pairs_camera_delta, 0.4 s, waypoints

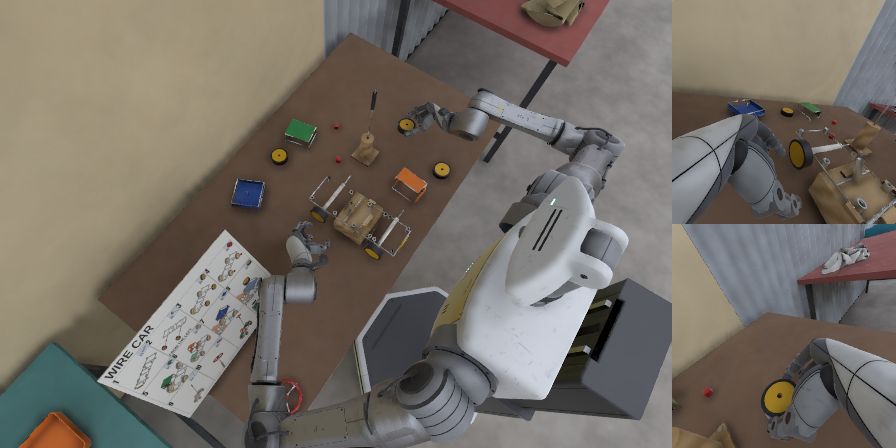R 238 -329 1355, -77 26 59, 12 -83 54, 34, tips 13 15 134, 17 82 135, 7 48 68, -11 46 60. L -54 28 1212, 51 -27 81, 73 64 -25, 39, tips 12 -13 134, 16 -89 135, 7 -47 80, -11 -43 72. Base. Camera 1204, 1 -38 -93

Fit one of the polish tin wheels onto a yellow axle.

R: position x=-21 y=+1 z=-67 rotation rx=-15.5 ry=+3.6 rz=+7.7 grip=-15 thumb thumb_x=+2 thumb_y=+27 thumb_z=-5 index index_x=+2 index_y=-26 index_z=-6 middle middle_x=+0 middle_y=+0 middle_z=+0 ring ring_x=+0 ring_y=+0 ring_z=+0 | L: position x=+0 y=+0 z=+0 rotation rx=+0.4 ry=+0.3 rz=+0.5 grip=+1 thumb thumb_x=+0 thumb_y=+0 thumb_z=+0 index index_x=+0 index_y=+0 index_z=+0 middle middle_x=+0 middle_y=+0 middle_z=+0 ring ring_x=+0 ring_y=-1 ring_z=+0 | base forward=+0 left=+0 turn_left=+0.0
